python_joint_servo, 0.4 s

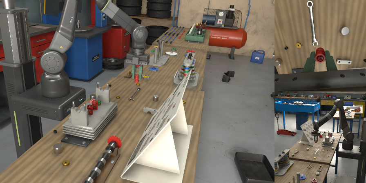R joints -27 27 99 0 54 116, 462 130 955, 0 1 -100, 100 1 0, 24. Torso joints 445. Base. Camera 797 -1052 1400, -25 88 -40, 96 29 5
arm.servo_j([-0.465, 0.475, 1.722, 0.003, 0.938, 2.025])
arm.gripper.move(0.024)
torso.move(0.445)
base.move(0.000, 0.000, 0.000)

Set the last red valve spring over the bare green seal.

arm.servo_j([-0.300, 0.305, 1.826, -0.001, 1.009, 1.863])
arm.gripper.move(0.000)
